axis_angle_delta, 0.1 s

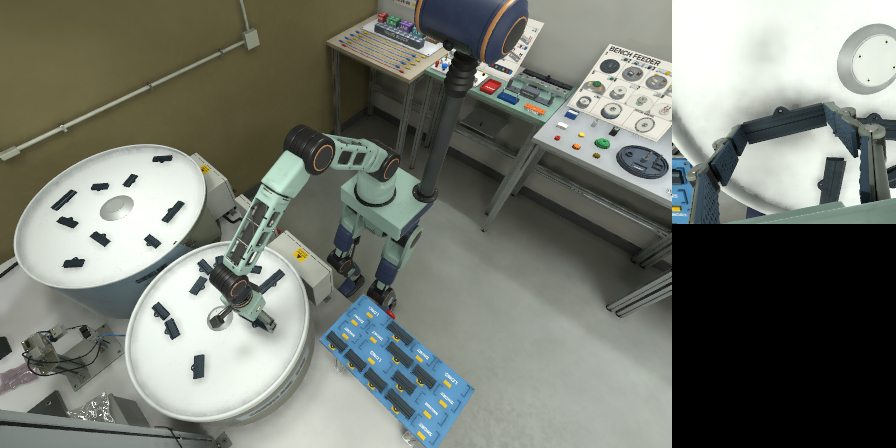R 606 27 39, 0 0 -100, 29 -96 0, 99. Base. Camera 657 446 1011, -40 -41 -82, -70 72 -3

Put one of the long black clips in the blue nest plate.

position: -1.3 2.4 1.7; rotation: 0.00 0.00 -1.00 1.0; gripper: 9.4
base: 0.0 0.0 0.0
